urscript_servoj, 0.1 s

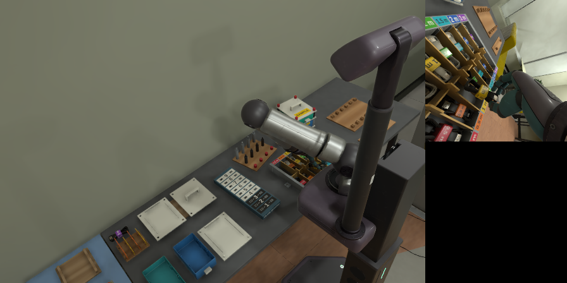R joints -26 69 -39 121 -17 24 100, 292 -195 104, -42 -10 -90, 0 -99 11, 23, tips 15 28 124, 24 67 125, 6 66 125, -10 44 56, -22 42 51. Torso joints 825. Base. Camera -333 789 1298, 62 -41 -66, -63 -77 -12
servoj([-0.4585, 1.1965, -0.6803, 2.1044, -0.2899, 0.4153, 1.7501])
rq_move(194)
set_thumb([0.015, 0.028, 0.124])
set_index([0.024, 0.067, 0.125])
set_middle([0.006, 0.066, 0.125])
set_ring([-0.010, 0.044, 0.056])
set_little([-0.022, 0.042, 0.051])
set_torso([0.825])
set_base([0.000, 0.000, 0.0000])

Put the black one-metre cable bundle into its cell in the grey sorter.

servoj([-0.4442, 1.2312, -0.6616, 2.0822, -0.2850, 0.4013, 1.7508])
rq_move(236)
set_thumb([0.018, 0.046, 0.119])
set_index([0.022, 0.056, 0.122])
set_middle([0.006, 0.060, 0.122])
set_ring([-0.010, 0.044, 0.055])
set_base([0.000, 0.000, -0.0001])
